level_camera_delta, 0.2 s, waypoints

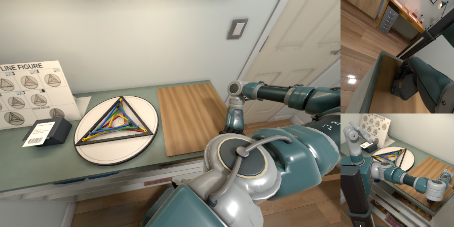R 309 516 288, -1 100 -5, -10 -5 -99, 10, tips 17 30 105, 18 66 107, 6 43 74, -10 40 66, -21 39 59. Base. Head -45 51. Camera 520, 0 78 63, 100 0 0

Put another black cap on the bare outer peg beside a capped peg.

R501500501500500500504t500495503i500501500m500500501r500500500l500500500 B500500500 E501500
